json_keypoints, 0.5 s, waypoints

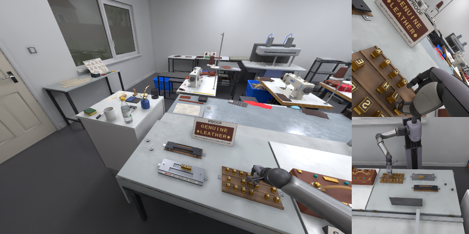R 475 -391 66, 0 0 -100, 95 -30 0, 19, tips 13 17 105, 13 61 105, 6 36 62, -9 33 55. Base. Camera 138 -3 673, 83 0 -56, 0 -100 0
{"arm": {"points": [474.5, -391.5, 185.6, 456.1, -385.3, 65.5, 493.7, -397.2, 65.6], "thumb": [12.5, 16.8, 104.6], "index": [12.8, 61.4, 105.3], "middle": [5.5, 36.1, 61.9], "ring": [-8.6, 33.5, 55.2]}, "base": [0.0, 0.0, 0.000]}

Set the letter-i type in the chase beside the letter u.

{"arm": {"points": [474.8, -392.3, 168.9, 458.6, -387.2, 48.9, 491.5, -397.6, 49.0], "thumb": [12.6, 22.8, 104.6], "index": [12.8, 56.4, 105.3], "middle": [5.5, 36.2, 62.1], "ring": [-8.7, 33.6, 54.8]}, "base": [0.1, 0.0, 0.000]}
